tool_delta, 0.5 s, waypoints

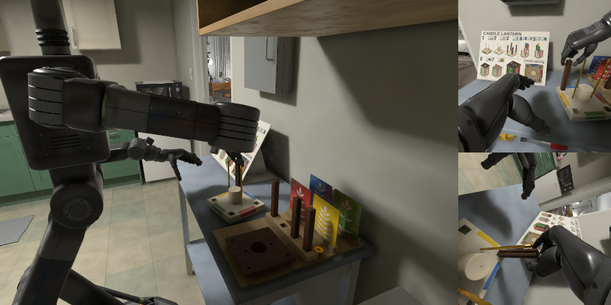R 26 384 928, 35 90 27, -53 -4 85, 17, tips 15 24 124, 16 70 126, 7 43 74, -10 40 65, -21 38 58. L -173 429 965, 64 71 -28, -63 28 -72, 96, tips 15 12 123, 21 -106 124, 4 -106 125, -13 -107 122, -28 -104 102. Base. Camera 540, -1 35 94, 100 2 0

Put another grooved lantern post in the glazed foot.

R486500472500500500501t500499500i499501499m500500500r500500502l500501502 L500500500 B500500500
